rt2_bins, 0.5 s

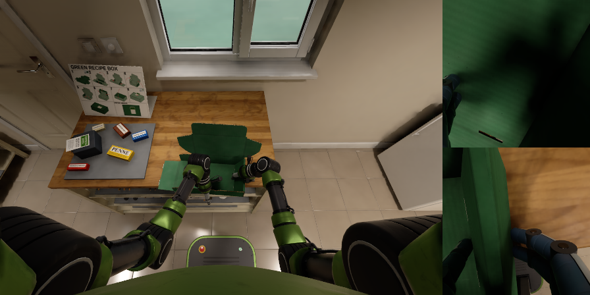R 450 -123 844, 14 -1 -99, -7 -100 0, 46, tips 0 -62 148, 12 1 145, -12 1 145. L 408 77 824, 16 1 -99, -97 -21 -16, 126, tips 0 75 145, 12 -74 147, -12 -74 147. Base. Head 0 60. Camera 96 -1 1772, 50 0 -87, 0 -100 0

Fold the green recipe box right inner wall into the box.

0 128 127 127 128 128 128 211 128 133 128 128 124 126 128 123 126 128 128 128 128 128 128 18 128 128 128 128 128 128 128 128 128 128 128 128 128 128
